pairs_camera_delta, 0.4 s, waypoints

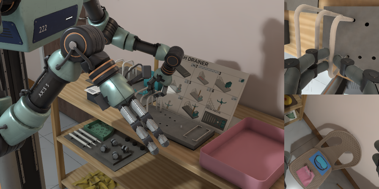R 17 90 680, 57 82 6, 14 -3 -99, 126, tips 0 -75 146, 12 74 147, -12 74 147. L 57 -4 1572, -34 66 67, 68 66 -31, 4, tips 0 10 146, 12 -10 147, -12 -11 146. Base. Camera 1606, 1 -90 -43

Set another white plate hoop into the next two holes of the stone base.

R: rotation rx=+0.1 ry=-0.2 rz=-0.2 index index_x=+0 index_y=+0 index_z=+0 middle middle_x=+0 middle_y=+0 middle_z=+0 | L: position x=-2 y=+4 z=+2 rotation rx=+0.0 ry=+0.2 rz=+0.4 grip=-4 thumb thumb_x=+0 thumb_y=-9 thumb_z=-4 index index_x=+0 index_y=+7 index_z=-3 middle middle_x=+0 middle_y=+7 middle_z=-3 | base forward=+0 left=+0 turn_left=+0.0
